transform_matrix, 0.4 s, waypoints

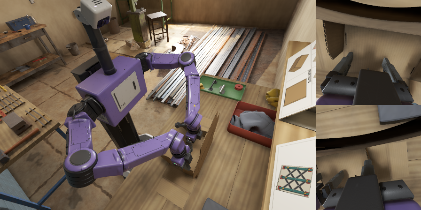R 543 -145 79, 30 -1 -96, -2 -100 0, 0. L 515 24 28, 7 0 -100, -7 -100 0, 89. Base. Camera 649 -418 815, -44 56 -71, 85 51 -13
right matrix: 0.955 -0.023 0.296 0.543 -0.021 -1.000 -0.009 -0.145 0.297 0.002 -0.955 0.079; gripper: 0.000
left matrix: 0.995 -0.072 0.073 0.515 -0.073 -0.997 -0.001 0.024 0.072 -0.004 -0.997 0.028; gripper: 0.089
base: 0.000 0.000 0.000

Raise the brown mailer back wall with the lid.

right matrix: 0.960 -0.024 0.278 0.543 -0.022 -1.000 -0.010 -0.146 0.278 0.004 -0.961 0.067
left matrix: 0.584 -0.812 0.001 0.479 -0.812 -0.584 -0.007 0.050 0.006 0.003 -1.000 0.090; gripper: 0.071
